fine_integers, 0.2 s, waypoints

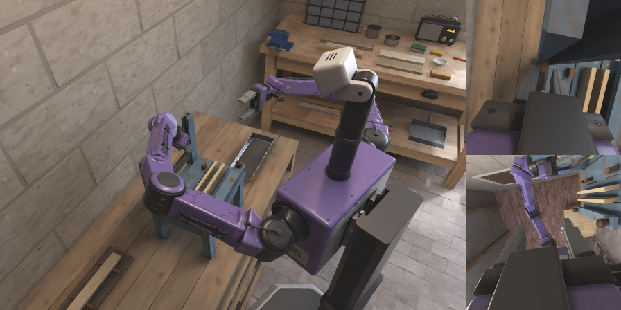R 528 -126 410, -10 100 0, 0 0 -100, 66. L 619 98 293, 16 -45 -88, -94 -34 1, 28. Base. Camera -212 657 1196, 51 -51 -69, -70 -71 0
52845,-12602,40992,-15669,-788,764,6640,61935,9787,29285,22897,-15957,5838,2795,0,0,0

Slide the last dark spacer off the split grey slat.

52813,-12608,41012,-15665,-793,761,6640,61996,9382,28522,22953,-15879,5980,2795,-21,0,2
